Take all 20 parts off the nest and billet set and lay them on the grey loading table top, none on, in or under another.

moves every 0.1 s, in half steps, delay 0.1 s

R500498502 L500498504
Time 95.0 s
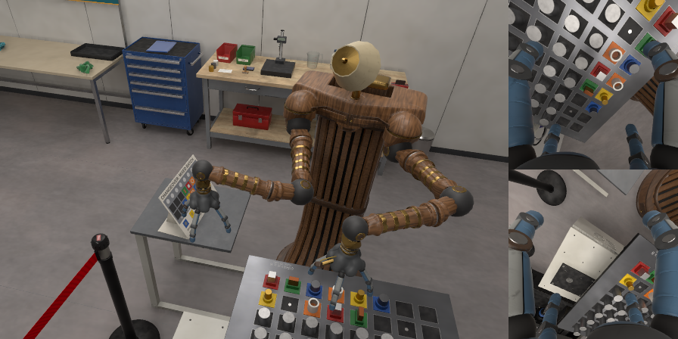C537 R457791536500600500591500459195t500390679i609500679m500609679r391500679e557749542 L588787458500600500409500541195t500610679i610500679m500390679r390500679e687715495

R494490503500498504500t500506500i494500500m500494500r506500500e498486498 L502494504
R484476502503496510500t500512500i489500500m500489500r511500500e502468496 L507490505500500502500
R474454499508492515500t500511500i489500500m500489500r511500500e507448495 L509486509500500504500
R463434496513486523500t500508500i489500500m500489500r511500500e510450497 L509486511501500506500
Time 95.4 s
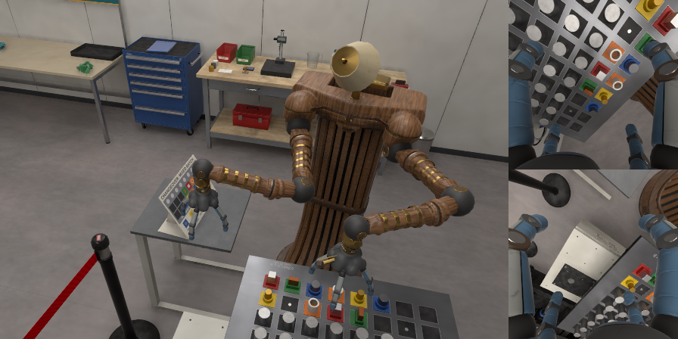C537 R454788536496600502592505461181t500400679i601500679m500601679r399500679e558745542 L589786459499600500409499541195t500610679i610500679m500390679r390500679e688714495

R455412495518484530500t500505500i489500500m500489500r511500500 L511480511501498506500
R449396496520482534500t500505500i489500500m500489500r511500500 L515476510501498506500
R453384496522482536500t500506500i489500500m500489500r511500500 L518472512501500508500
R459378497524482535500t500507500i489500500m500489500r511500500 L520468512499500508500
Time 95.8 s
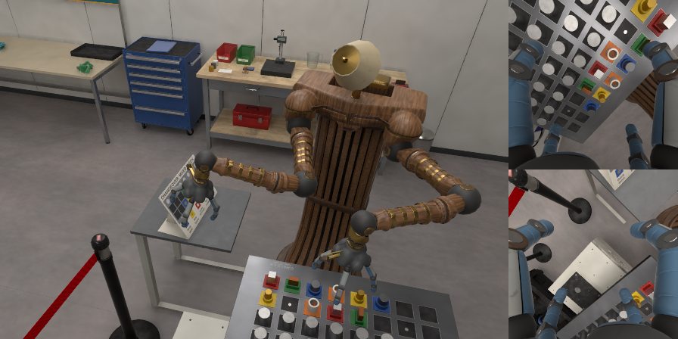C537 R444767535473595513592529476160t500408679i587500679m500587679r413500679e559737541 L592781461494600501408495540195t500610679i610500679m500390679r390500679e693713496

R468374498528484533500t500508500i489500500m500489500r511500500 L522464513499500508500
R474372499530486533500t500508500i489500500m500489500r511500500 L524460515501498510500
R482370500530488533500t500509500i489500500m500489500r511500500 L526456515499498510500
R492370499532490532500t500509500i489500500m500489500r511500500e490504499 L528454515499500510500
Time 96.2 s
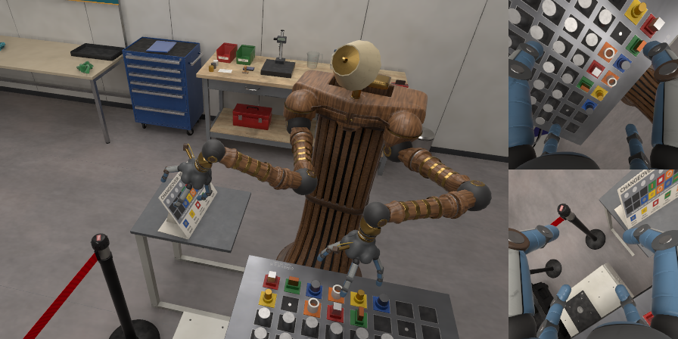C537 R436740534449582527584554495136t500418679i574500679m500574679r426500679e559734541 L596773463487599500409488539195t500610679i610500679m500390679r390500679e703711498

R500370502534494532500t500509500i488500500m500488500r512500500 L530452514499500510500
R506372501536496530500t500509500i488500500m500488500r512500500 L528452515497498508500
R516372500536498528500t500510500i488500500m500488500r512500500 L528450515497498508500
R523376503536502528500t500512500i487500500m500487500r513500500 L528452515497498508500
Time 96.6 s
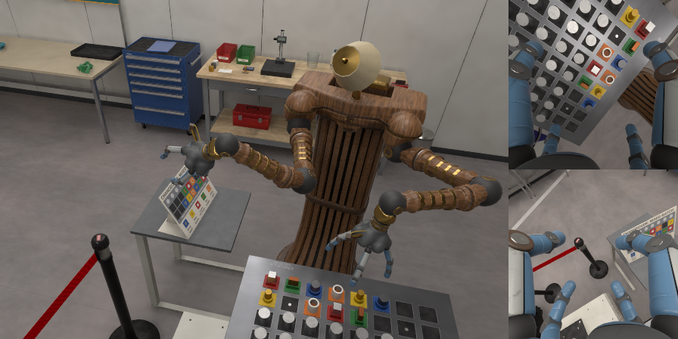C537 R436710534432560542570570514110t500430679i560500679m500560679r440500679e558733541 L603763465480598497410483539195t500610679i610500679m500390679r390500679e713708503

R531380502538504528500t500512500i487500500m500487500r513500500 L530452514495500509500
R536384502538506528500t500513500i489500500m500489500r511500500 L528452515495500509500
R542390501538510528500t500513499i494500499 L530452514495498507500
R548394500536514528500t500513499i496500499 L530452514495498507500
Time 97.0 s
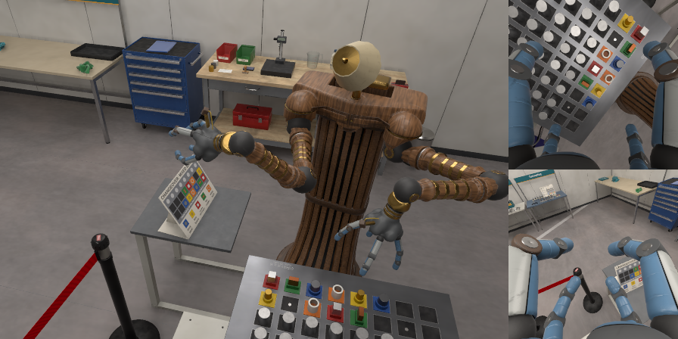C537 R444683534424532557556576532080t500446679i545500679m500545679r455500679e557732541 L609753468473596493411478539195t500610679i610500679m500390679r390500679e723706508

R554400499536516528500t500503499i493500498m500493498r507500498 L528452515493500507500
R560406499535518526500t500508497i484500495m500484494r516500494 L528454515493500507500
R564412496533520526500t500504501i501500501m500501500r499500500 L530454516493498505500
R568418496532522528500t500505499i497500499m500497499r503500499 L530454516493498505500
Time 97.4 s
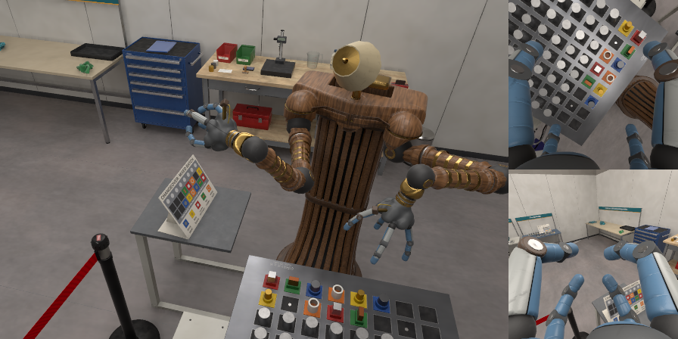C537 R457661534429501570546576546058t500456677i534500676m500534676r466500676e555733542 L616743470468594488411476540195t500610679i610500679m500390679r390500679e732703513

R574426493531524526500t500509497i491500496m500491496r509500496 L530452516493498505500
R577432491529526527500t500499501i505500502m500505502r495500502 L528454519493500505500
R581438490528528529500i509500503m500509503r491500503 L530454518493500505500
R583446490526530529500 L530454518491498505500
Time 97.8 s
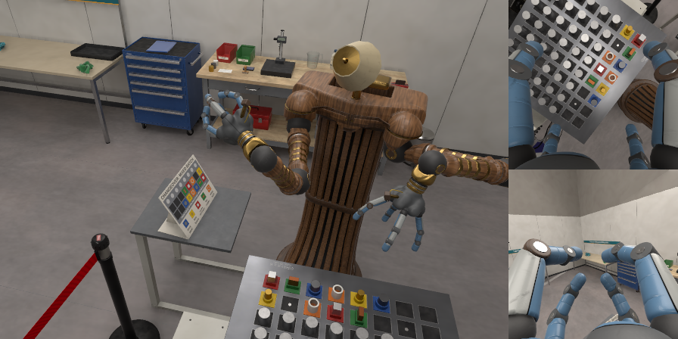C537 R474643531445472578540574555055t500460677i535500677m500535677r465500677e552735542 L623733473465592481412475540195t500610679i610500679m500390679r390500679e739701520

R585454488523530527500 L528454519491498505500
R587460485521532528500 L529454521490498503500
R589466483518534530500 L531456520490498503500
R589472485516534530500 L531456520490498503500
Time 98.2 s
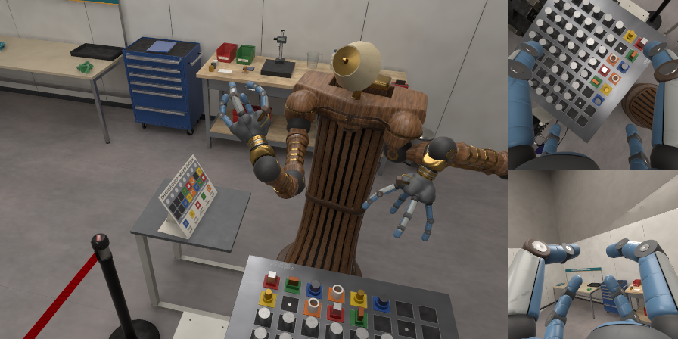C537 R494633527471450581538572558066t500457679i543500679m500542679r458500679e547737543 L630723476462589474412475541195t500610679i610500679m500390679r390500679e747698527

R591478485516534530500 L529456523488500503500
R593486483514534533500 L529456523488500501500
R593492483510534533500 L529456525488498501500
R593496483506534534500e455488513 L529456525488498501500
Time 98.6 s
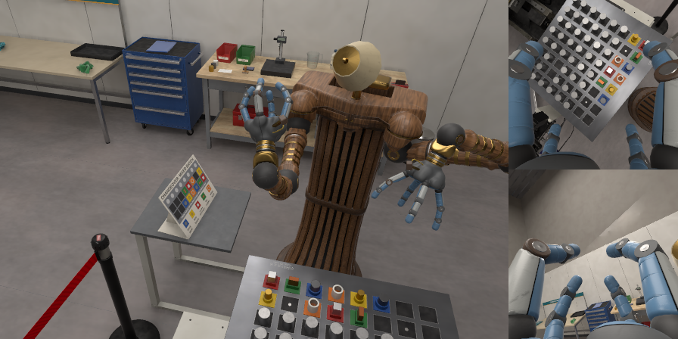C537 R516628523503438579535575557066t500457679i543500679m500542679r458500679e540738544 L637713480461585466412477542195t500610679i610500679m500390679r390500679e753697534

R591500483504532536500e451482514 L529456525488498501500
R589504485504532536500 L527456527488498501500
R589510485502532536500 L527458527488498501500
R589514485498532536500 L527458527488498501500
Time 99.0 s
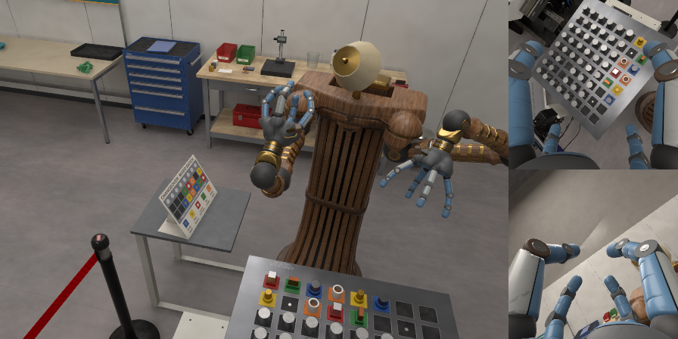C537 R537628518535441572528580552066t500457679i543500679m500542679r458500679e532736546 L643704485460581457412479543195t500610679i610500679m500390679r390500679e759695542

R587520483496532537500 L528458529488498499500
R583524484497530539500 L526458531486498500500
R579528484495528539500 L524460531486496500500
R575534485493528539500 L522460530486496500500
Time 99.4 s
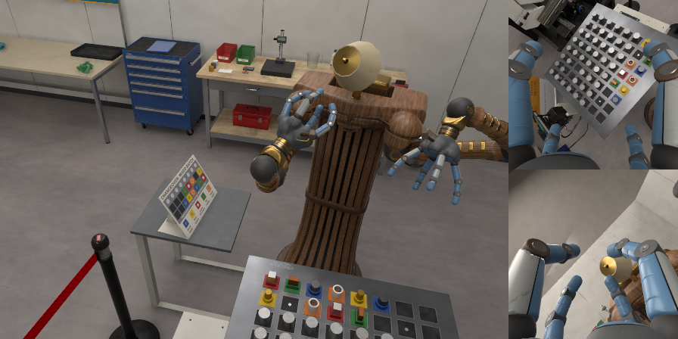C537 R557633513564456563515588546066t500457679i543500679m500542679r458500679e527732548 L650695490460576448411483543195t500610679i610500679m500390679r390500679e763694549

R573540485491526539500 L522460530488498499500
R571544483491526541500 L522460532488498497500e510502513
R568550480491524541500 L522462532486498498500e503514494
R564556480491522541500 L520464532486496498500e503514494
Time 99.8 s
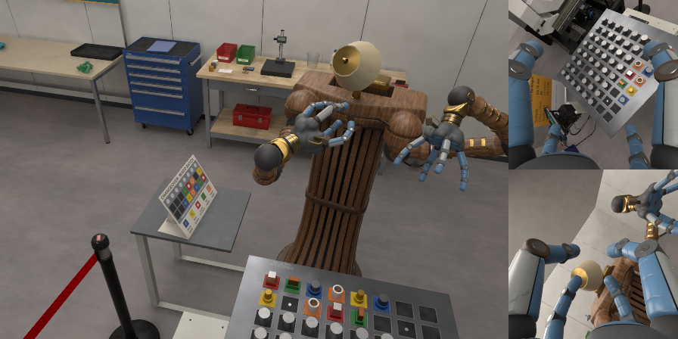C537 R575643508584481551497592539066t500457679i543500679m500542679r458500679e523726549 L655686496462570440410489543195t500610679i610500679m500390679r390500679e766693555

R562560478489522542500 L520464532488496497500
R558564479487520542500 L518464534488498497500
R552568482487518542500 L518464536486498498500
R550576480489516542500 L516464536486496498500
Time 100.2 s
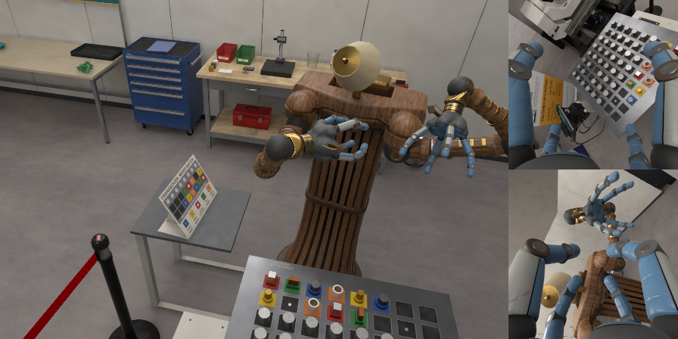C537 R588658501591511539475591534066t500457679i543500679m500542679r458500679e521721551 L660678502464564432409494542195t500610679i610500679m500390679r390500679e768694558

R548580480487514544500 L515464537486496498500
R546586480487512544500 L514464535486498498500e503498506
R544590483487510544500e500474504 L514466535486498498500e496506482
R544594483487506544500e501470506 L512468535488498497500e494502483
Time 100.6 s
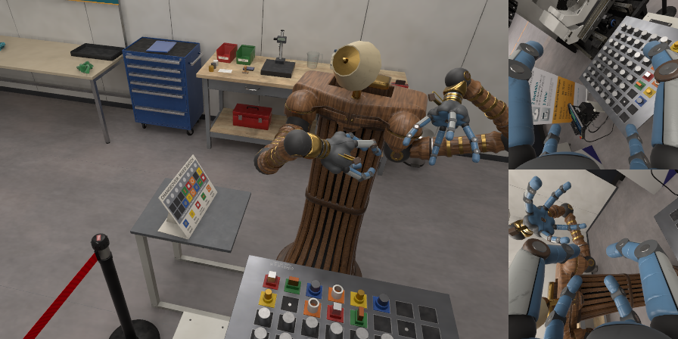C537 R599677496586542528450582530066t500457679i543500679m500542679r458500679e520718551 L664670509467556424408500540195t500610679i610500679m500390679r390500679e770693563

R543598487485504544500e504470503 L511468537487496495500e500494502
R543602493485500544500e507468505 L511468539485496496500
R540606499485498544500e512468501 L509468543485496496500
R538612499487496544500e522482495 L509468543485498496500
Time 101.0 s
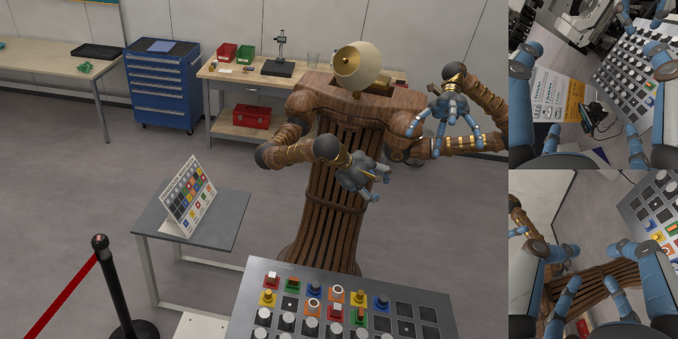C537 R609701492568570522426564523066t500457679i543500679m500542679r458500679e521712552 L667663516470549418408507538195t500610679i610500679m500390679r390500679e769691563

R536620500487494542500e525488491 L509470539485498496500
R532624496487492542500e527482493 L508470535487498495500
R526626497487490540500e529494490 L505472538488498497500
R522628499486488538500e531512486 L503474538488498497500
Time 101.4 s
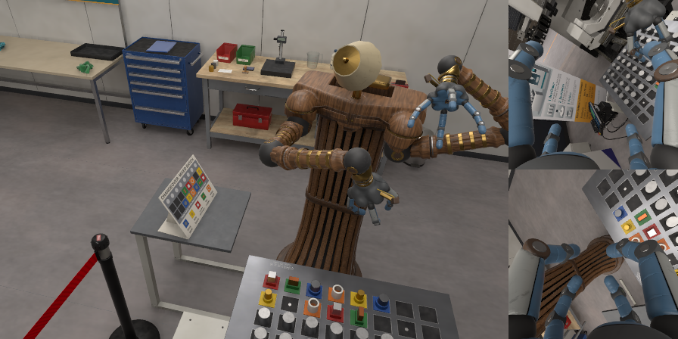C537 R615729491541590518409539513066t500457679i543500679m500542679r458500679e525708552 L669656524473541413407513535195t500610679i610500679m500390679r390500679e770688569

R520630500486488534500 L502476536487498495500
R518630500486486530500 L504478532489498495500
R516632500485484528500 L502480530490498497500
R516630502485484524500 L501482528492498499500
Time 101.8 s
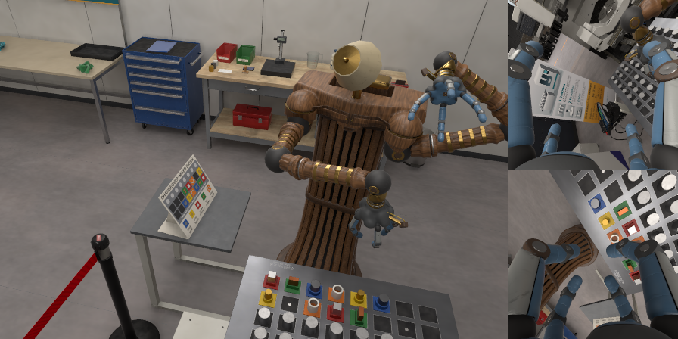C537 R619758490515598512401516500066t500457679i543500679m500542679r458500679e531713549 L670651530475534409407519532195t500610679i610500679m500390679r390500679e770686573

R517618504486484520500 L501486524494498499500
R515602504488486516500 L498488518494500499500
R511576505489488511500 L498490516496500498500
R507552505493492507500 L498492514496500498500
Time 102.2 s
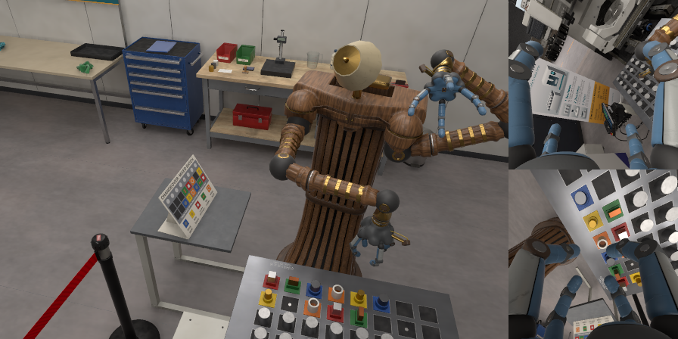C537 R622784489500600504401501488066t500457679i543500679m500542679r458500679e535720546 L671649534476529407407521531195t500610679i610500679m500390679r390500679e770684576

R503526506496496502500 L497494512
R498508504498498500500
hold
hold
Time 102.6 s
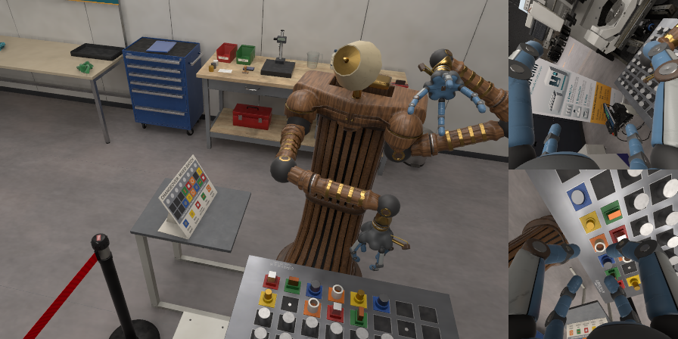C537 R623789489498600501401498485066t500457679i543500679m500542679r458500679e537723545 L671648536477528407407522530195t500610679i610500679m500390679r390500679e770683577

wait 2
L499498506
R499496506 L497496508
R499496508 L497496508
R499496506
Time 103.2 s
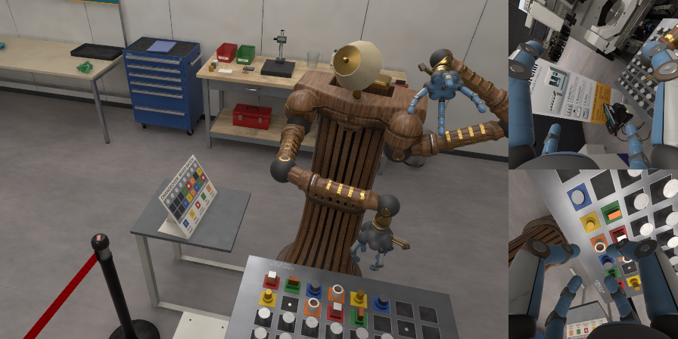C537 R623789489498600501401498485066t500457679i543500679m500542679r458500679e536723545 L671648536476528407407522530195t500610679i610500679m500390679r390500679e770683577

hold
hold
hold
B504500494
B512499480
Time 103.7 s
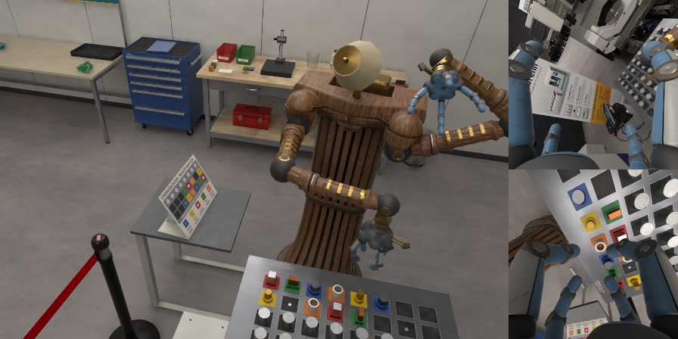C537 R623789490498600501401498485066t500457679i543500679m500542679r458500679e536722545 L671648536476528407407522530195t500610679i610500679m500390679r390500679e770683577

B522497464
B530496451
B536495440
B540494434
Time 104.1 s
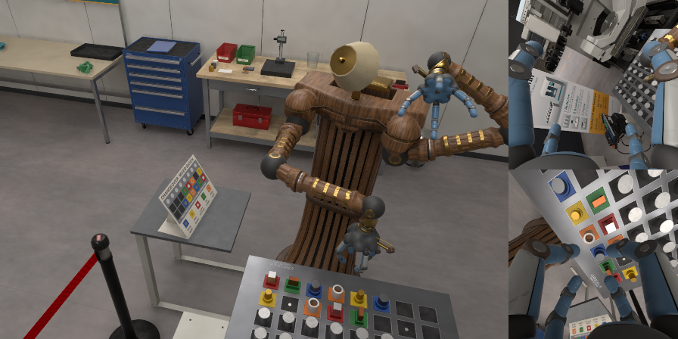C537 R604788484497600501400497495066t500457679i543500679m500542679r458500679e522723548 L656647526467528410411522539195t500610679i610500679m500390679r390500679e758683555

L499498506 B541494432
B539494435
B534495442
B528496452
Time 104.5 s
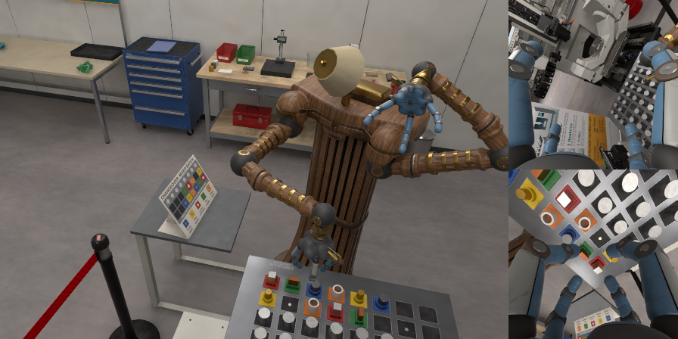C537 R560789477499600502401498515066t500457679i543500679m500542679r458500679e494722556 L619648507450528418421522557195t500610679i610500679m500390679r390500679e727683517

B520497466
B510498482
hold
hold
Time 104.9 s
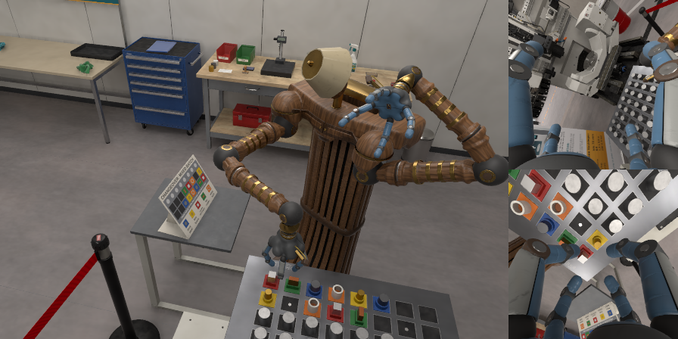C537 R537789478499600502403499525066t500457679i543500679m500542679r458500679e480722563 L599648501442528424427522565195t500610679i610500679m500390679r390500679e708683500

hold
hold
hold
hold
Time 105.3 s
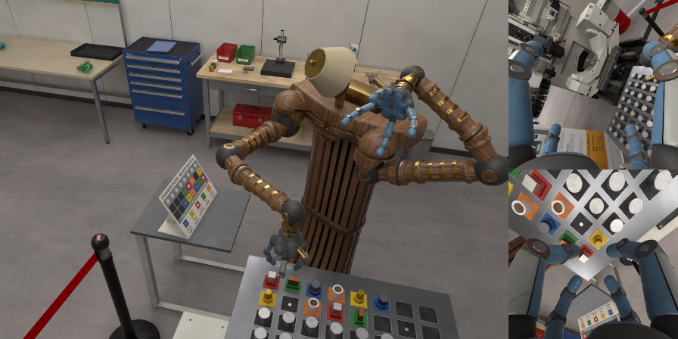C537 R539788478498600502403498525066t500457679i543500679m500542679r458500679e480722563 L601647502441528424427522565195t500610679i610500679m500390679r390500679e707683499

hold
hold
hold
hold
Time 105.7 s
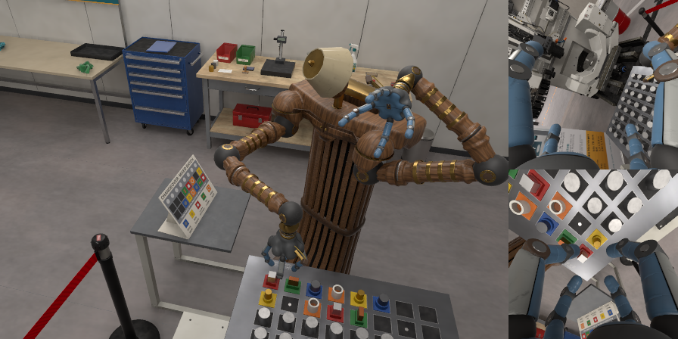C537 R537789478499600502403498526066t500457679i543500679m500542679r458500679e480722563 L599648501441528424427522565195t500610679i610500679m500390679r390500679e707683499

R498504502 L498504504
R496516502e504520498 L497516504e500520496
R498532504e504536498 L497530504e500538496
R500544504e504546498 L498542504e500550496
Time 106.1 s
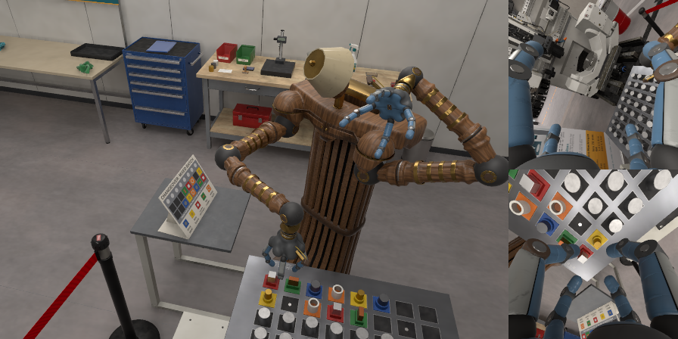C537 R538790478498600502403498526066t500457679i543500679m500542679r458500679e480724563 L600649502441528424427522565195t500610679i610500679m500390679r390500679e707684499

R500550504e504550498 L500550504e501554494
R500550504e503550496 L503552506e503554494
R500542504e504546498 L503544506e502548496
R500538504e504542498 L501538506e500544496
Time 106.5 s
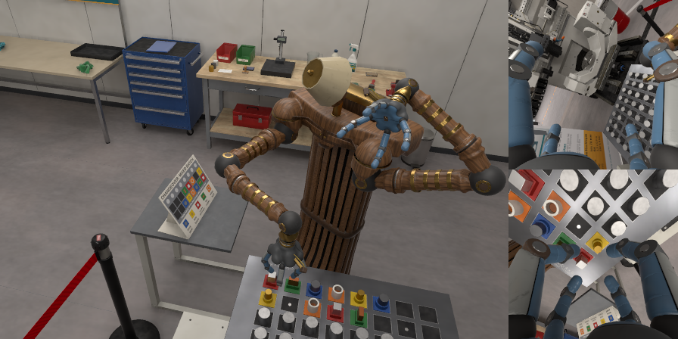C537 R537801478498600502403498526066t500457679i543500679m500542679r458500679e480734563 L600660501441528424427522565195t500610679i610500679m500390679r390500679e708695499

R500538504e504542498 L499536506e500542496
R500536504e504540498 L499536506e500542496
R500532502e504538498 L500534504e500542498
R500526502e506536497 L500526504e498538498
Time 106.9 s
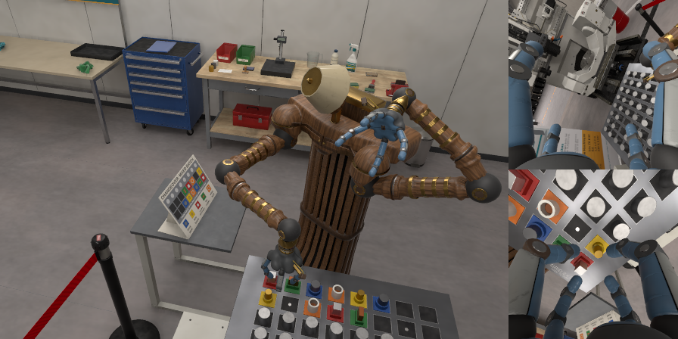C537 R538810478499600502403498526066t500457679i543500679m500542679r458500679e480743563 L600669502441528424427522565195t500610679i610500679m500390679r390500679e708704499

Le496522498
hold
L501498506
hold
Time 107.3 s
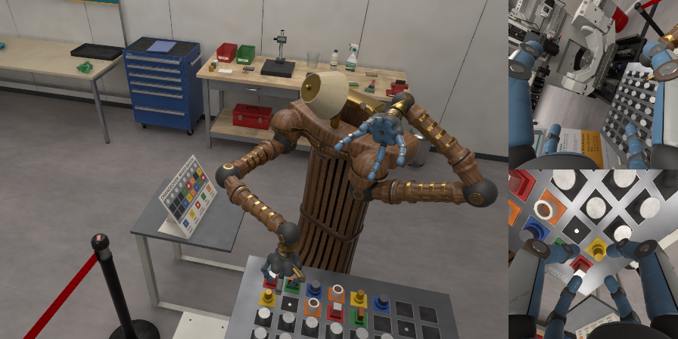C537 R538813478499600502403498526066t500457679i543500679m500542679r458500679e480748563 L600672501441528424427522565195t500610679i610500679m500390679r390500679e707708499

hold
R518506512500490500500
R537510522500480500500
R550514528500472498500
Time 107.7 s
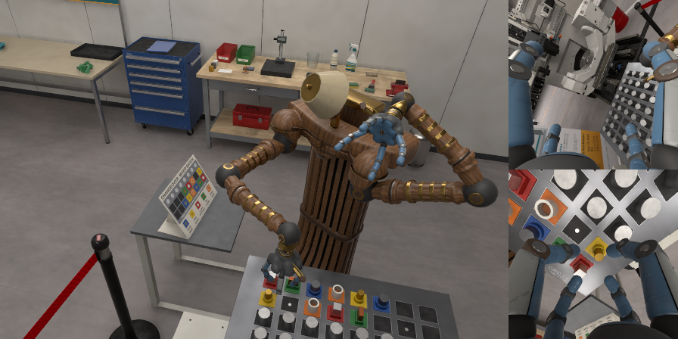C537 R539814479499600502403498523066t500457679i543500679m500542679r458500679e480748563 L600672501441528424427522565195t500610679i610500679m500390679r390500679e707708499

R556516531500468498500
R561518535500468498500
R560516533500468498500
R560516533500466498500
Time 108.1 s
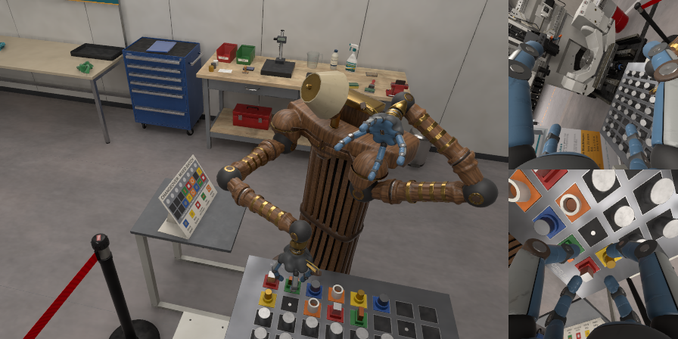C537 R551818485499600502400499500066t500457679i543500679m500542679r458500679e482750562 L600672502441528424427522565195t500610679i610500679m500390679r390500679e707708499

R558516533500466500500
R558518533500466500500
R560518533500468498500
R560520533500468498500
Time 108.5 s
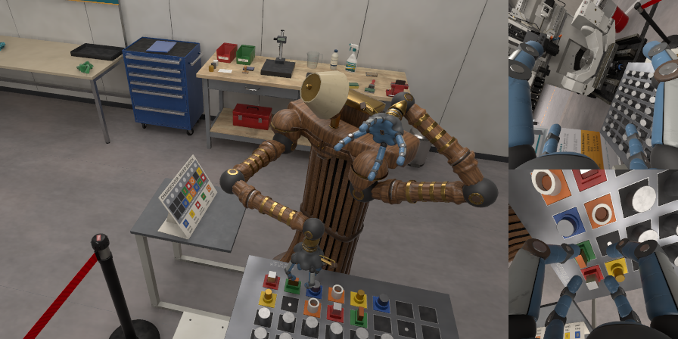C537 R564822492499600501403499474066t500457679i543500679m500542679r458500679e486752559 L600672501441528424427522565195t500610679i610500679m500390679r390500679e707708499

R556524531500468498500
R550532528500470498500
R541538523500476498500
R528536517500486498500
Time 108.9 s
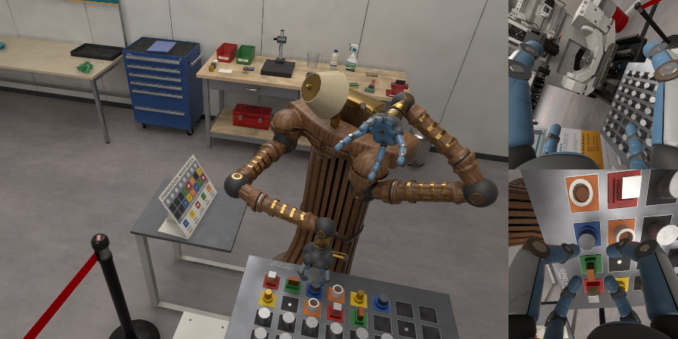C537 R576828498499600501412500452066t500457679i543500679m500542679r458500679e490755556 L600672502441528424427522565195t500610679i610500679m500390679r390500679e707708499

R513530510
R503516506
R500504504498500500500
hold
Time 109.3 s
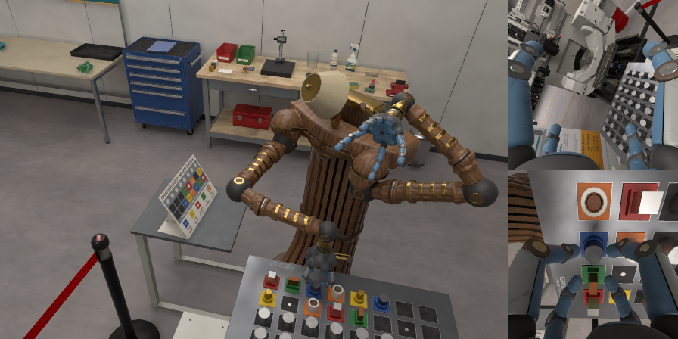C537 R580834500500600501416500446066t500457679i543500679m500542679r458500679e492759555 L600672501441528424427522565195t500610679i610500679m500390679r390500679e707708499

hold
hold
hold
R498498502
hold
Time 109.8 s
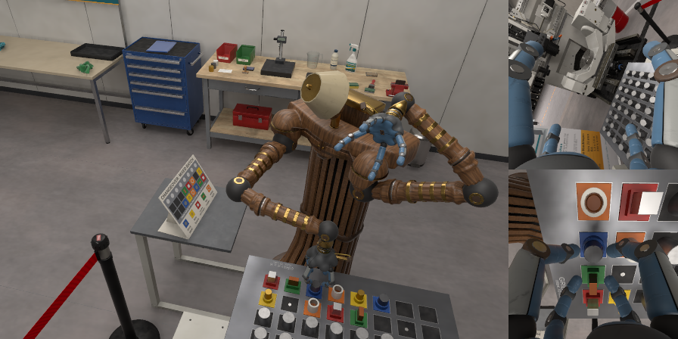C537 R580834500500600500416500446066t500457679i543500679m500542679r458500679e492759555 L600672501441528424427522565195t500610679i610500679m500390679r390500679e707708499

R498498502
hold
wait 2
R498520504
R498544504500502500500
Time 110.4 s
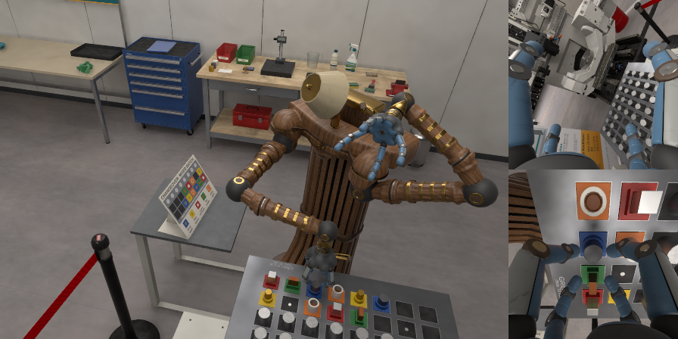C537 R580836500500600500416500446066t500457679i543500679m500542679r458500679e492759555 L600672502441528424427522565195t500610679i610500679m500390679r390500679e707708499

R498562504
R498570504e500546502
R498566504
R498558504
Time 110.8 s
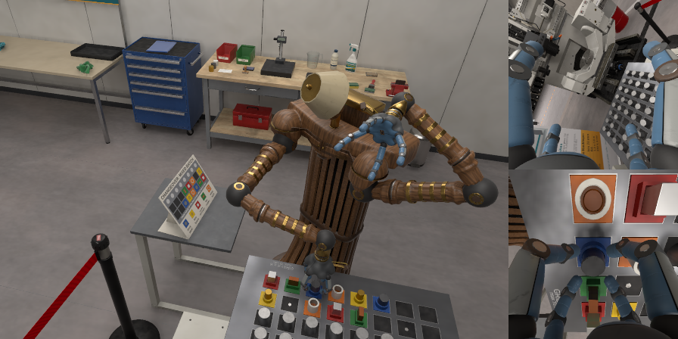C537 R579849500500600500415500447066t500457679i543500679m500542679r458500679e492766555 L600673501441528424427522565195t500610679i610500679m500390679r390500679e707708499

R500542504
R502528504
R500512502
hold
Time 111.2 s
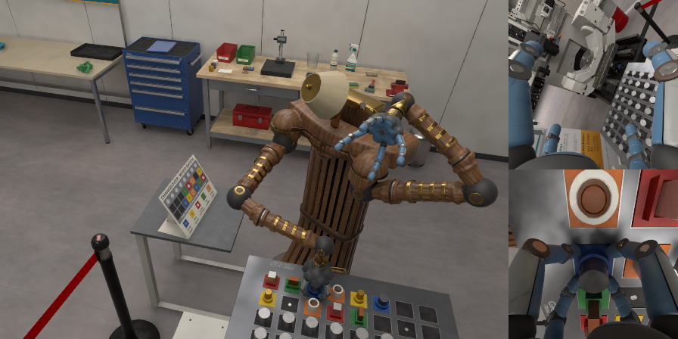C537 R579856500500600500415500447065t500458679i542500678m500542679r457500679e492771555 L600672502441528424427522565195t500610679i610500679m500390679r390500679e707708499

hold
R500500502500500500500t500503500i498500500m500498500r502500500
R500492502t500508500i493500500m500492500r508500500
Rt500512500i489500500m500489500r511500500
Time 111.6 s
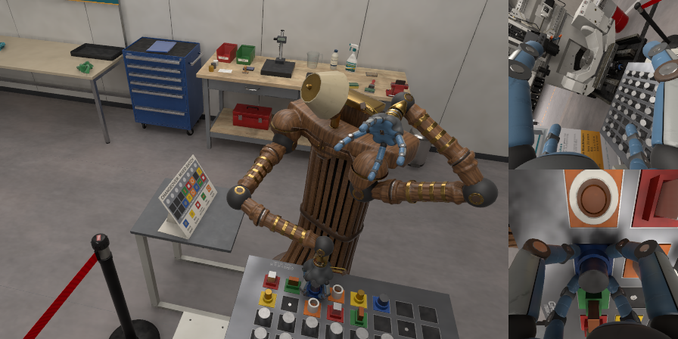C537 R579856500500600500415500447063t500459679i541500679m500541679r458500679e492771555 L600673501441528424427522565195t500610679i610500679m500390679r390500679e707708499

Rt500512500i489500500m500489500r512500500
Rt500501500i499500500m500499500r501500500
Rt500508495i489499494m500489494r510500494
Rt500516491i477499488m500478488r521500489
